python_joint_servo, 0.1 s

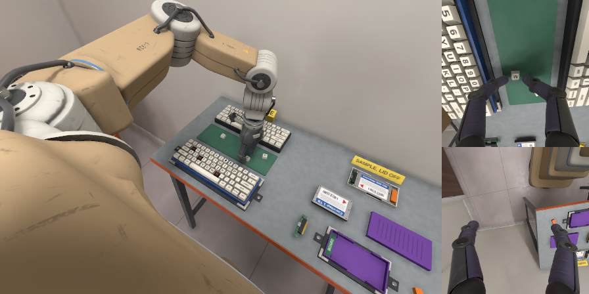R joints -24 132 19 116 -62 28 49, 326 -426 220, 0 0 -100, 0 100 0, 126, tips 0 -74 146, 0 74 147. L joints 93 35 -114 88 -67 2 -29, 416 304 31, 0 0 -100, 99 14 0, 24, tips 0 20 146, 0 -20 147. Torso joints 554. Base. Head 48 50. Camera 69 57 569, 43 48 -77, 74 -67 0
right.servo_j([-0.420, 2.300, 0.335, 2.020, -1.076, 0.489, 0.861])
right.gripper.move(0.126)
right.move_thumb(0.000, -0.074, 0.146)
right.move_index(0.000, 0.074, 0.147)
left.servo_j([1.617, 0.619, -1.995, 1.537, -1.167, 0.041, -0.513])
left.gripper.move(0.024)
left.move_thumb(0.000, 0.020, 0.146)
left.move_index(0.000, -0.020, 0.147)
torso.move(0.554)
base.move(0.000, 0.000, 0.000)
head.move(0.837, 0.874)

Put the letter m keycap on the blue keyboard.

right.servo_j([-0.421, 2.301, 0.336, 2.019, -1.075, 0.489, 0.861])
left.servo_j([1.614, 0.618, -1.996, 1.537, -1.165, 0.037, -0.510])
left.gripper.move(0.021)
left.move_thumb(0.000, 0.018, 0.146)
left.move_index(0.000, -0.018, 0.147)
head.move(0.835, 0.873)
